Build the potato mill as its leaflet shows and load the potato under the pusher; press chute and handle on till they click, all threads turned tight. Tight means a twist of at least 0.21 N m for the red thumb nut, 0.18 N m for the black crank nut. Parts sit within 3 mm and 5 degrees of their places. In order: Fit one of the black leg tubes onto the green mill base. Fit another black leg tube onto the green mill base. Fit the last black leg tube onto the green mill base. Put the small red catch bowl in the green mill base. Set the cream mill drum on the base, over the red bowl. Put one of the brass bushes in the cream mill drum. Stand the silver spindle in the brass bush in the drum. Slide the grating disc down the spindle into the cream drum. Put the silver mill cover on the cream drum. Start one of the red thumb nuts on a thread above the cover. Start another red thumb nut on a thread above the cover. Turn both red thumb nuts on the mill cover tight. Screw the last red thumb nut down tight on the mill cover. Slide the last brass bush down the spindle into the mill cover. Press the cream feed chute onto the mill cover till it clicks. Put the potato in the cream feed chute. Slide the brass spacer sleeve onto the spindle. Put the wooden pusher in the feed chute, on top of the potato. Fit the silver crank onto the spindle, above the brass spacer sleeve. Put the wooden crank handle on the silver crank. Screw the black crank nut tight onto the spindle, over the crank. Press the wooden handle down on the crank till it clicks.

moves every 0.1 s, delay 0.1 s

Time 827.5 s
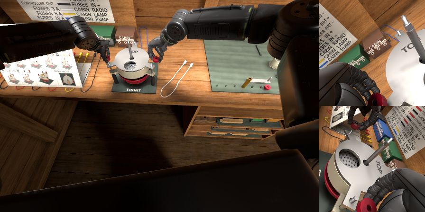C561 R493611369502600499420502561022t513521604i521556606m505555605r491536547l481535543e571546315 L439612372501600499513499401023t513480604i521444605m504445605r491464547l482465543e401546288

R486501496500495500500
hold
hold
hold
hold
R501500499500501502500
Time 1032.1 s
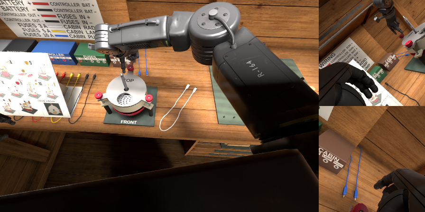C560 R466611363500600500533500594060t513490603i513589604m505536563r492533555l482533550e528548315 L380606285516591539467542416032t513483605i520438605m505439605r492466556l482467550e384554181

R524491495t500511501i500486501e520483505
R543493492501502501500t500512500i500486500e534468505
R558497489502505502500t500511500i500487500e541457502
R569502487502507502500t500511500i500494500e548461500
R574504487502509502500t500506500i500495500e550469498
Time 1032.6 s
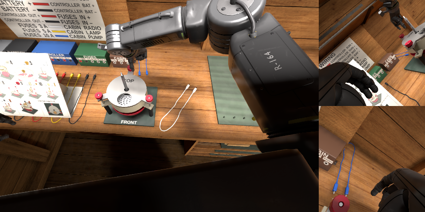C560 R480610360499600502535498594035t513506605i513570605m505537562r492533555l482533550e542536316 L380606285516591539467542416032t513483605i520438605m505439605r492466556l482467550e384554181

R575505488503511502500t500504500e548473495
R575505490503513502500t500505500i500493500e548479493
R575505492504515503500t500499500i499500500e550487492
R575505493505517504500t499500500i500501500e552495491
R576505494506518504500e553498488
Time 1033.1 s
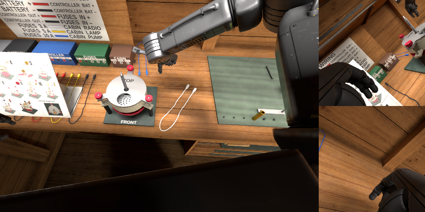C560 R507612357496600507549495587025t513513605i513564605m505537562r492533555l482533550e559529315 L379606285516591539467542416032t513483605i520438605m505439605r492466556l482467550e384554182

R576505495506519504500e551501486
R575505495507520504500e552504483
R574506494507521505500e555511480
R574508492507521505500e555515477
R574509490507520504500e554516473
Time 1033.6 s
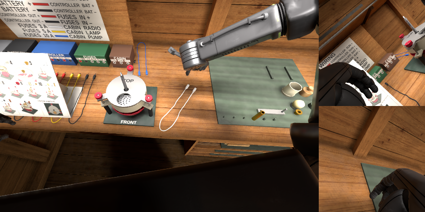C560 R537614355492598518571492570027t512511605i513567605m505537562r492533555l482533550e582530308 L379606285516591539467542416032t513483605i520438605m505439605r492466556l482467550e383554182

R573510488507519504500e550515470
R572511486507518504500e553522463
R571512485507517504500e553532457
R571513484506517504500e553541449
R571513482506516503500e548542444
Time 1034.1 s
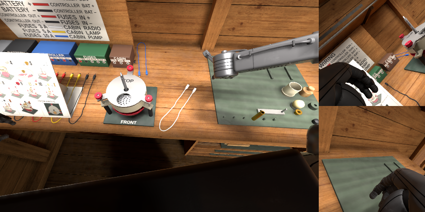C560 R570618351492595531589492546027t512511605i513567605m505537562r492533555l482533550e609542290 L379606285516591539467542416032t513483605i520438605m505439605r492466556l482467550e383554182

R571513481506515503500e542537441
R571513480506515503500e533531441 Le501500500
R571514480505514503500
R571514480505513503500
R570514480505513502500e514509453
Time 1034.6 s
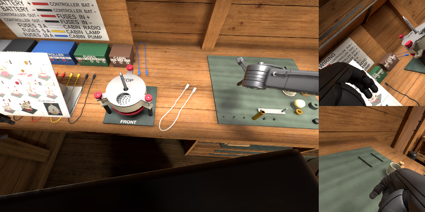C560 R596623344495592539596494527027t512511605i513567605m505537562r492533555l482533550e621552270 L379606285516591539467542416032t513483605i520438605m505439605r492466556l482467550e383554182

R569513479505512502500e511505458
R569513478504512502500e509501463
R569512478504511502500e507499466
R569512478504510502500
R569512478504509502500
